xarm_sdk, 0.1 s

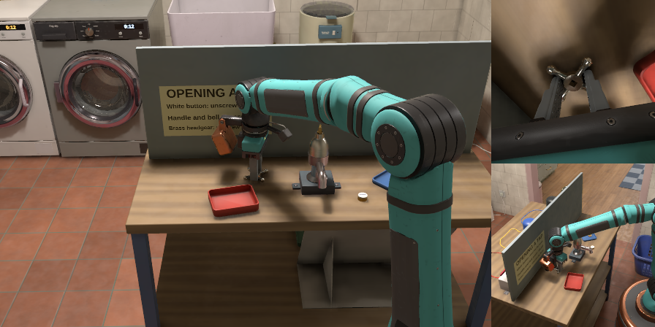R 712 44 864, 0 0 -100, -78 63 0, 31. Camera -412 582 1646, 78 -35 -52, -42 -91 -2
arm.set_servo_cartesian([711.9, 44.0, 863.9, -179.9, 0.0, -128.8])
arm.set_gripper_position(239)

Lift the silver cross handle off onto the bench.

arm.set_servo_cartesian([712.8, 44.1, 863.6, -180.0, 0.0, -128.8])
arm.set_gripper_position(417)
